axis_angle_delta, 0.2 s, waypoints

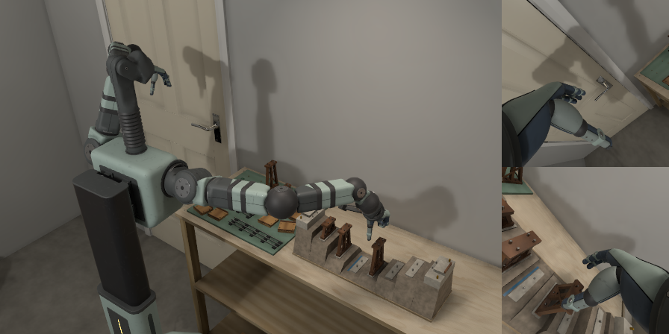R 428 -659 1031, 1 0 -100, 100 -6 1, 71, tips 12 -3 104, 20 81 106, 5 81 106, -8 34 55. L 482 325 1310, 0 0 -100, -100 0 0, 81, tips 13 10 103, 18 -89 104, 3 -89 105, -11 -90 102. Base. Camera -822 -1152 2092, 67 53 -52, 59 -80 -6

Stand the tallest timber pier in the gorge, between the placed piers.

right position: 4.7 8.8 0.6; rotation: 0.40 -0.34 -0.85 0.6; gripper: 7.1; thumb: 0.0 0.0 0.0; index: 0.0 0.0 0.0; middle: 0.0 -0.1 0.0; ring: 0.0 0.0 -0.1
left position: 0.0 0.1 0.0; rotation: -0.81 -0.58 -0.02 0.1
base: 0.0 0.0 0.0
